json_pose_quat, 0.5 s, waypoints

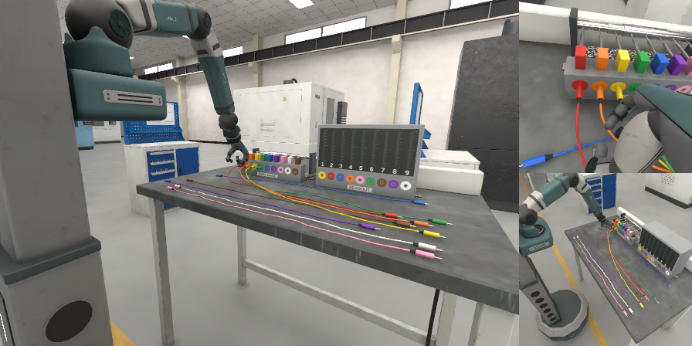R 667 174 72, -1 48 -88, 85 -45 -26, 12, tips 17 28 106, 17 66 108, 7 44 74. Base. Camera -201 -573 260, 81 56 -20, 57 -82 0
{"arm": {"position": [0.667, 0.174, 0.072], "rotation": [0.221, -0.845, -0.473, -0.116], "gripper": 0.012, "thumb": [0.017, 0.028, 0.106], "index": [0.017, 0.066, 0.108], "middle": [0.007, 0.044, 0.074]}, "base": [0.000, 0.000, 0.000]}

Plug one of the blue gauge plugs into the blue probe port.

{"arm": {"position": [0.654, 0.239, 0.038], "rotation": [0.095, -0.701, -0.700, -0.096], "gripper": 0.013, "middle": [0.007, 0.044, 0.073]}}
